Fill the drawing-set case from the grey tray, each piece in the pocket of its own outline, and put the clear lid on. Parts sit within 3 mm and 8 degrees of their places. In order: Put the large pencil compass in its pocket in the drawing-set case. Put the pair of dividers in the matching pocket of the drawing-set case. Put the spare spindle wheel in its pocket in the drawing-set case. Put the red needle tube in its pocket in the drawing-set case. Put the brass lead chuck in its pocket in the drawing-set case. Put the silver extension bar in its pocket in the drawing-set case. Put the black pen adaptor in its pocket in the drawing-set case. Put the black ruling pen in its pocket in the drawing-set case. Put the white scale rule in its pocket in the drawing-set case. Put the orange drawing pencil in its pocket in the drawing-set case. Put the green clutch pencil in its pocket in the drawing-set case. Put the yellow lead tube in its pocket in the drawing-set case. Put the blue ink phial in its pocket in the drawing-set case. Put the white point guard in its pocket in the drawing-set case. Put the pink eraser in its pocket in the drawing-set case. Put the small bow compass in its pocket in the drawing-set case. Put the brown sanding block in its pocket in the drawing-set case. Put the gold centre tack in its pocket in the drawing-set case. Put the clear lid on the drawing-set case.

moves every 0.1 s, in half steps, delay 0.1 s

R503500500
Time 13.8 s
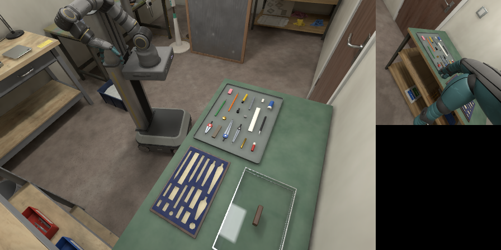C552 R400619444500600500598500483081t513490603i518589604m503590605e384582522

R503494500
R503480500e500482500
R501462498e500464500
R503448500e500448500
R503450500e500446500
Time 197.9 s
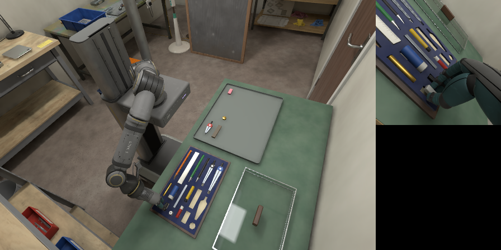C552 R448692306500600500588500452007t513528604i517548605m503548605e456601371

R500500500500498500500
hold
hold
hold
hold
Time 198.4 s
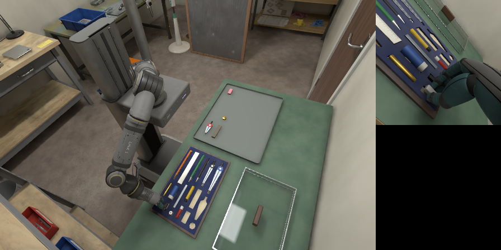C552 R448692306500600500588500453007t513528604i517548605m503548605e455601371

R502498501
hold
R502502501500496500500
R502504501500492500500
R502508501
R502506501
R502506501
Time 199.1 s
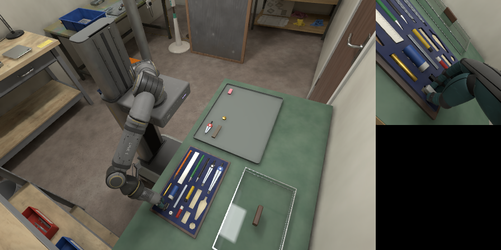C552 R448692306500600500590500456007t513528604i517548605m503548605e455602371

R502504501t500505498i500497499
Rt500502500i500499500m500499500
Rt500499500i500501500m500501500
Rt500499500i500501500m500502500
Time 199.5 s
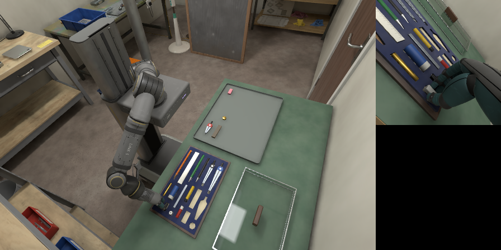C552 R448693306500600500590500456008t513527605i518549606m503548605e455603371

Rt500498500i500502500m500502500
Rt500498500i500503500m500503500
Rt500497500i500504500m500504500
Rt500498500i500504500m500504500
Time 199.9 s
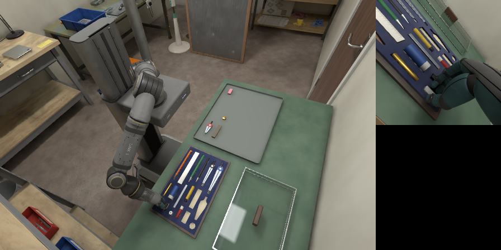C552 R448693306500600500590500456013t512525605i518551605m503551605e455603371

hold
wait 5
R501500503
hold
hold
